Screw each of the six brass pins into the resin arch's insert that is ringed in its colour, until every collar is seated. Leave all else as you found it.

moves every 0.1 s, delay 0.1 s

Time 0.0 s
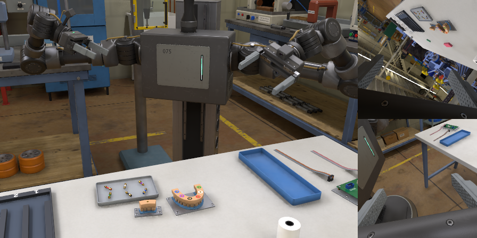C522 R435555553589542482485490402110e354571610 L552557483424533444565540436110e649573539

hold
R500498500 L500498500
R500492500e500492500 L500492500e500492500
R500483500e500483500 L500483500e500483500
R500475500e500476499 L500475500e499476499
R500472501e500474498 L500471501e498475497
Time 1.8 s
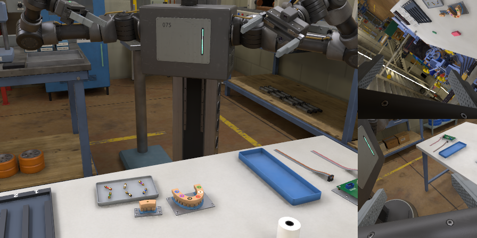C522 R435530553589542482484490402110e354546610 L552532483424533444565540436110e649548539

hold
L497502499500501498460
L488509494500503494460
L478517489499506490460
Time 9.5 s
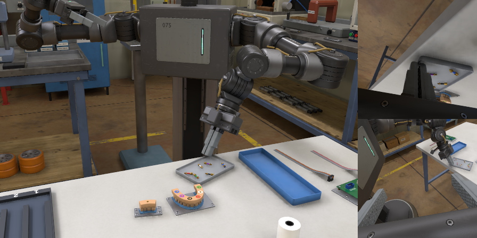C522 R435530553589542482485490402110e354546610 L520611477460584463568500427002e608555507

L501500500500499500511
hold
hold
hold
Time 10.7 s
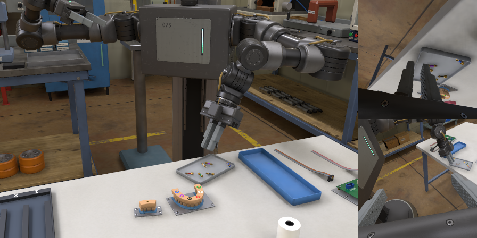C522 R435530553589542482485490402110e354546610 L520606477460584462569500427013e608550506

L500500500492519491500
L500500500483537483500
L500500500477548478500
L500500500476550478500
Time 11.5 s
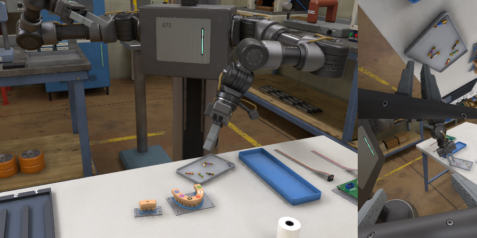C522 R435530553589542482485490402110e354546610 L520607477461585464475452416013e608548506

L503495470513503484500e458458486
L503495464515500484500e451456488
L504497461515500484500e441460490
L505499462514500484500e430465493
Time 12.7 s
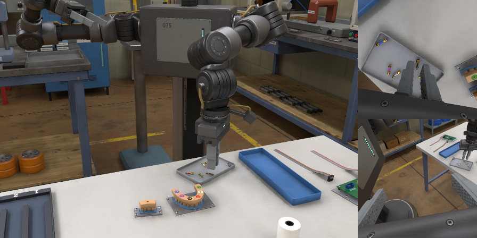C522 R435530553589542482485490402110e354546610 L522607453500600500458500409013e558524501

L499502500
L498505502
L497509502e497501500
L496511502e496501500
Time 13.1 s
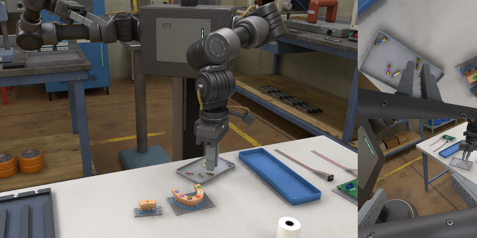C522 R435530553589542482484490402110e354546610 L521608453500600500458500409013e558524501

L497511501500499500500
L499510501
L501508501
L501506500500500500500
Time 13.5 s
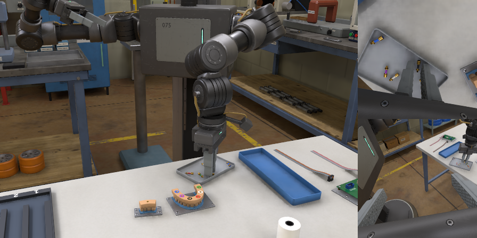C522 R435530553589542482484490402110e354546610 L521613454500600500459500409013e558526500

hold
hold
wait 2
L500502500500500500496
hold
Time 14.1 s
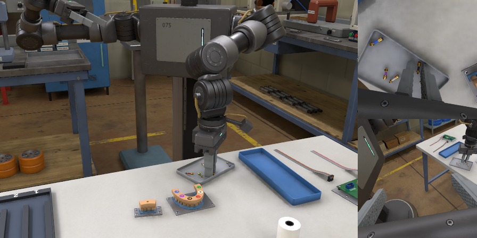C522 R435530553589542482485490402110e354546610 L521613454500600500459500409013e557526500

L500502500500500500496
L500502500500500500497
hold
hold
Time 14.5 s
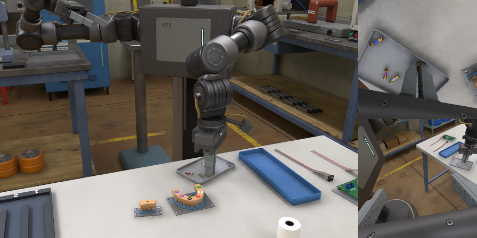C522 R435530553589542482484490402110e354546610 L521613454500600500459500409005e558526500

hold
L500502500500500500497
L500502500500500500504
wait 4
L500496500
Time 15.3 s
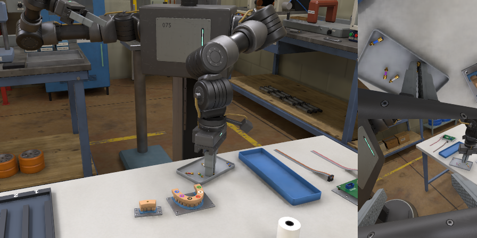C522 R435530553589542482484490402110e354546610 L521613454500600500459500409005e558526500

L500491500500497500500
L500490499500477500500
L500494500500455500500e498500500
L500497500500442500500e498501500
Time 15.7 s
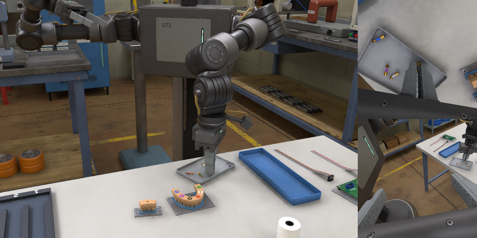C522 R435530553589542482485490402110e354546610 L521610453500600500476500403005e558526500

L500495501500442499500e499497501
L499479504500461500500e502483503
L498469508500483500500e505474505
L499492510
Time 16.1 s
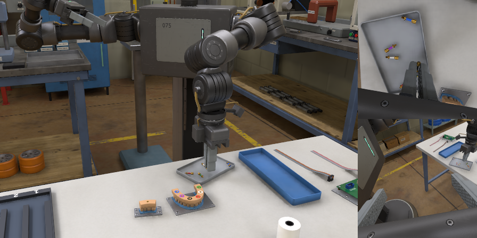C522 R435530553589542482485490402110e354546610 L520606454500600500538500408005e558520501

L499526509
L500536505
L500522500
L500507500
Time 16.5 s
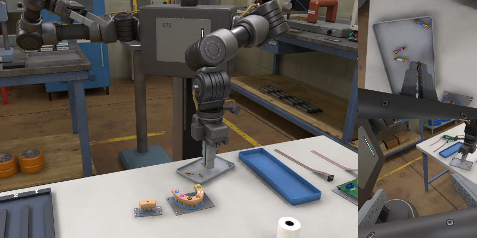C522 R435530553589542481484490402110e354546610 L520611457501600501539500408005e560524500

L500502501499500500510
L500501501500500500508
L500501500500500500500
hold
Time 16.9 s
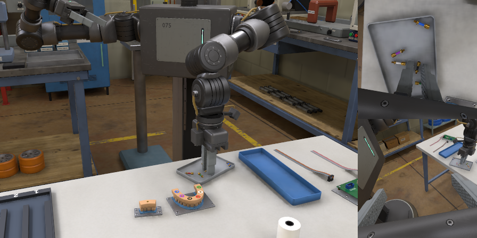C522 R435530553589542481484489402110e354546610 L520613457500600500539500408015e560525500

L501500500499500501500
L501500500497499506500
L501499499494498512500
L501498499492497516500
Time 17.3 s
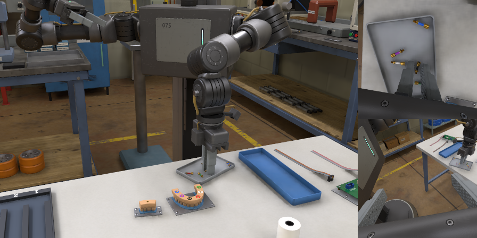C522 R435530553589542482484490402110e354546610 L520613457498600499540500408013e563525500

L501498500492497517500
L500497500492498517500
L499497500492498517500
L499497500492498517500
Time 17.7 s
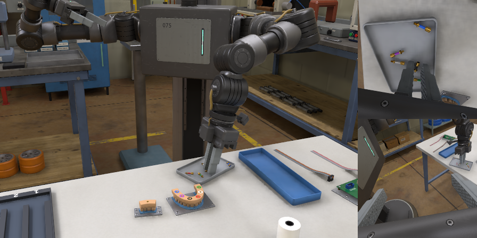C522 R435530553589542482485490402110e354546610 L520612457477597488543499410013e584527500

L500498500492498517500
L501497500491498518500
L500497500491497518500
L500497500492497517500
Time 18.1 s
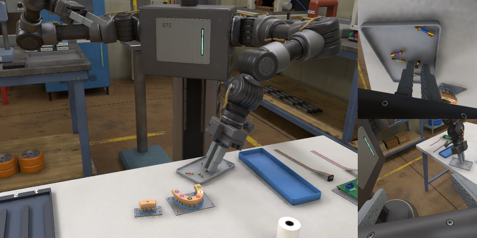C522 R435530553589542482485490402110e354546610 L520611457454585475546499411013e605536505

L500497500493498516500
L501499500495499511500
L500499500
hold
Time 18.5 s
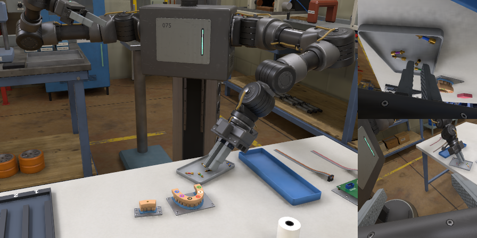C522 R435530553589542482485490402110e354546610 L520610457442574467549500413013e613541508

hold
hold
L501501501500506500500
L501502502499511501500
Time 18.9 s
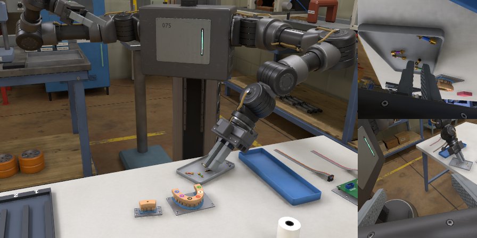C522 R435530553589542482484490402110e354546610 L520610457441574467549500413013e614542508

L501504501499509501500
L500504501500504500500
hold
hold
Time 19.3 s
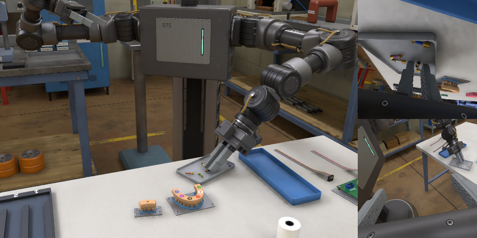C522 R435530553589542482485490402110e354546610 L520611457437573473539500408013e614542508

hold
L500501500500500500496
hold
L500501500500500500496
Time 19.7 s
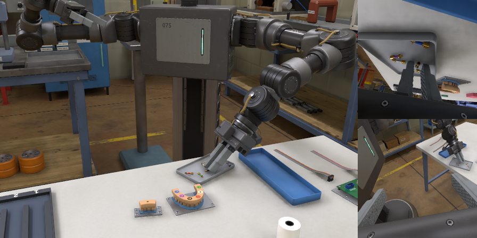C522 R435530553589542482485490402110e354546610 L520611457437573473539500408013e614542508

L500501500500500500497
hold
hold
hold
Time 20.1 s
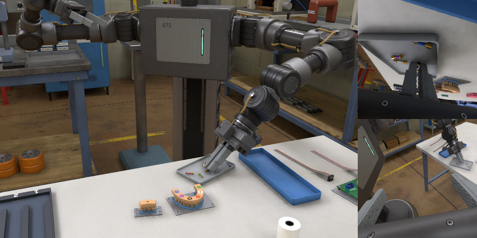C522 R435530553589542482484490402110e354546610 L520611457437573473539500408005e614542508

hold
L500501500500500500497
hold
hold
L500496500500500500504
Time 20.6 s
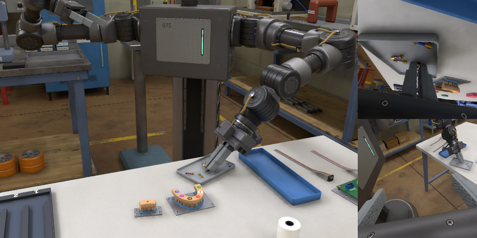C522 R435530553589542482484490402110e354546610 L520611457437573473539500408004e614543508

L500489500
L500478500
L500473500503497501500
L500478500515483506500e502489501
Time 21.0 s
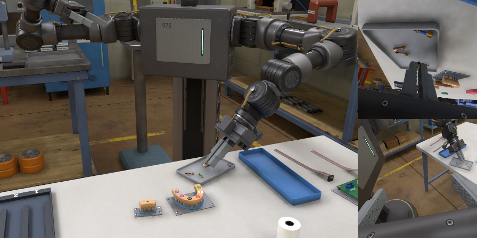C522 R435530553589542482485490402110e354546610 L520605457437573473540501409005e615539509

L499488500528468512500e501498500
Re499498502 L500497500537457516500e501505500
L500499500539454517500
L500499500539455517500
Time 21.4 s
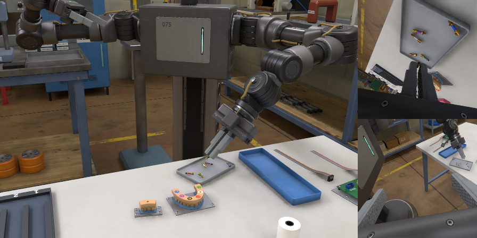C522 R435530553589542482485490402110e354546610 L520602457437573473570538440005e615539509

L499497500539455517500
L500497500539455517500
L501498500539454517500
L501498500539454517500
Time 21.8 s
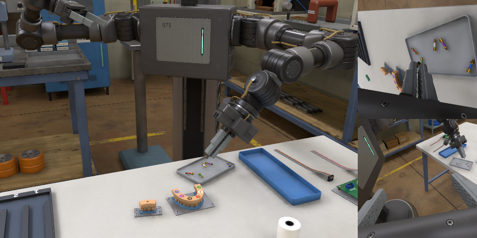C522 R435530553589542482485490402110e354546610 L520601457437573473569568525005e616544509

L500498500539454517500e500505500
L500498500540454517500
L499497500539455517500
L500497500539455517500
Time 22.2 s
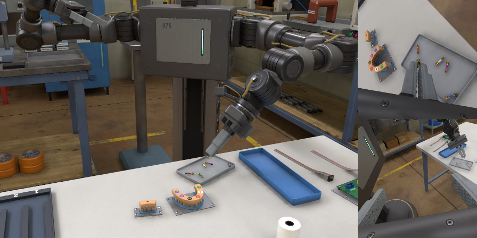C522 R435530553589542482484490402110e354546610 L520600457437573473527553581005e616546509

L499497499537456516500
L497494490527464512500
L493491480514474507500
L488489467505479504500
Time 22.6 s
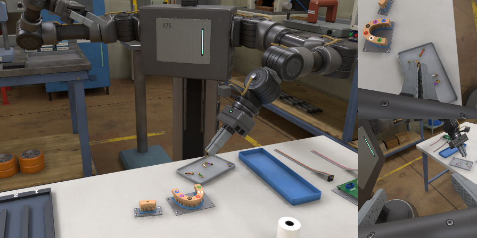C522 R435530553589542482485490402110e354546610 L519598454439573470469513594005e613549508

L486489459503481503500
L484491451502481504500e465493485
L483493448502481504500
L483495449502481505500
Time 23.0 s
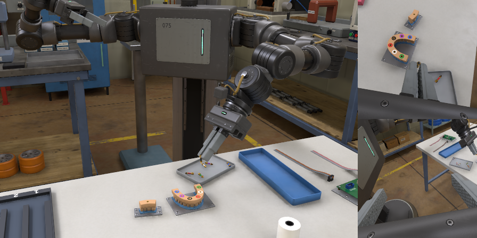C522 R435530553589542482484490402110e354546610 L513594436444572458445507584005e600547503

L484498453501482505500
L487503459501482505500
L491507469501483505500
L495509482500488504500
